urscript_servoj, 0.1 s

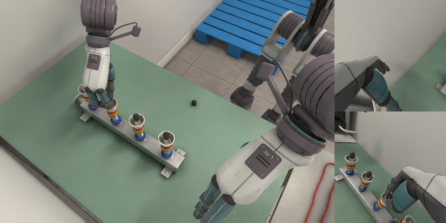R joints 109 52 -109 99 76 -38 21, 758 -200 187, 0 0 -100, 83 56 0, 8, tips 20 40 153, 34 69 155, 9 67 154. L joints 66 43 -34 112 43 -95 39, 730 242 324, 0 0 -100, -100 0 0, 119, tips 21 13 152, 30 -130 154, 6 -130 154. Torso joints 524. Base. Camera 900 271 794, -35 -43 -83, -77 64 -2
servoj([1.9036, 0.9057, -1.8995, 1.7327, 1.3206, -0.6616, 0.3734]) # right
rq_move(238) # right
set_thumb([0.020, 0.040, 0.153]) # right
set_index([0.034, 0.069, 0.155]) # right
set_middle([0.009, 0.067, 0.154]) # right
servoj([1.1510, 0.7521, -0.5897, 1.9487, 0.7428, -1.6541, 0.6840]) # left
rq_move(0) # left
set_thumb([0.021, 0.013, 0.152]) # left
set_index([0.030, -0.130, 0.154]) # left
set_middle([0.006, -0.130, 0.154]) # left
set_torso([0.524])
set_base([0.000, 0.000, 0.0000])

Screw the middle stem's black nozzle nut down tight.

servoj([1.8901, 0.9028, -1.8814, 1.7948, 1.0556, -0.7723, 0.7930]) # right
rq_move(255) # right
set_thumb([0.022, 0.053, 0.149]) # right
set_index([0.032, 0.061, 0.152]) # right
set_middle([0.008, 0.061, 0.151]) # right
servoj([1.1496, 0.7525, -0.5903, 1.9488, 0.7426, -1.6539, 0.6841]) # left
set_base([0.000, 0.000, 0.0002])
